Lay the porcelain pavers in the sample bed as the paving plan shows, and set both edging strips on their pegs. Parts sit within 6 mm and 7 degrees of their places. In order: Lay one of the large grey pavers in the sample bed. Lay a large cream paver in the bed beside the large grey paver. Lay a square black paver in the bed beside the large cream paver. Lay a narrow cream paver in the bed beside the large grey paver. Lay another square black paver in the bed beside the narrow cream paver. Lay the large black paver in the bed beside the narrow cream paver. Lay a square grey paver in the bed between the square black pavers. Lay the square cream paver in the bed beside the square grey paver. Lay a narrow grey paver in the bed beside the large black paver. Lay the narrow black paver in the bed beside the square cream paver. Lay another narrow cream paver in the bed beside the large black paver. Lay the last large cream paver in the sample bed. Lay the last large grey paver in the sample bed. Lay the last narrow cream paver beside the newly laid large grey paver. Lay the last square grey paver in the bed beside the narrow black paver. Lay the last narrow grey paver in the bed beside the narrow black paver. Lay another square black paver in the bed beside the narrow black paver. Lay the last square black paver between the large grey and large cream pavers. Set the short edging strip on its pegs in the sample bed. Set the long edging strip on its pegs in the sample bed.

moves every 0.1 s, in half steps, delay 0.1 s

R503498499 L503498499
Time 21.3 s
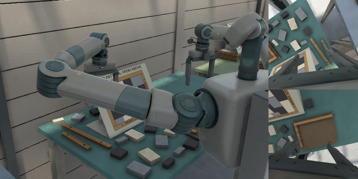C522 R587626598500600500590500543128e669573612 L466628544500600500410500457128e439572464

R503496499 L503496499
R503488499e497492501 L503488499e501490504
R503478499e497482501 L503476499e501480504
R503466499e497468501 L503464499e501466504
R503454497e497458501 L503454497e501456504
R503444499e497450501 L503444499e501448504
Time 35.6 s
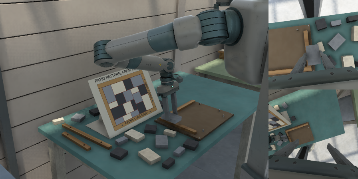C522 R626565640500600500594500534128e709512647 L552664578515598486434500425057e474571540

L551508598502504501500
L539514575
L526520550
L515516526
hold
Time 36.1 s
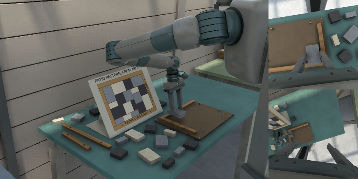C522 R626565640500600500594500534128e709512647 L561667596515598486432500427057e484576558

hold
hold
hold
L501496498498500499500
hold
hold
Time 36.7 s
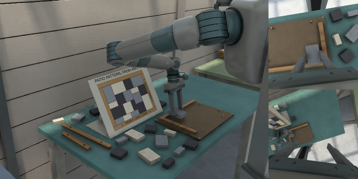C522 R626565640500600500594500534128e709512647 L562668596515598486432500427057e485577559

hold
L501498498
hold
hold
L499498496
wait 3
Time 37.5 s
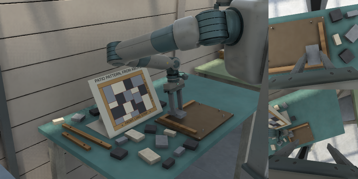C522 R626565640500600500594500534128e709512647 L561668596515598486432500427057e485577559

hold
L501512498
L499524497e507508504
L499534497
L496532501502500501500
L497526501
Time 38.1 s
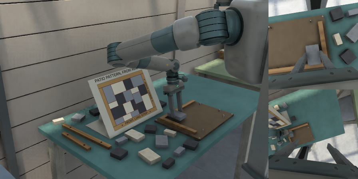C522 R626565640500600500594500534128e709512647 L561672596515598485432500427057e486578559

L498518499
L501510498
hold
hold
L503500499500500500510
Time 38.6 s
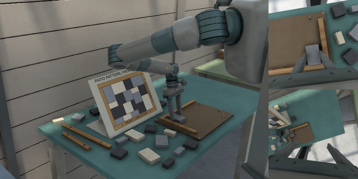C522 R626565640500600500594500534128e709512647 L561676596515598486432500427057e486580559

L501500498500500500505
hold
L501500498
L501498498501500503500
L503494499501500517500
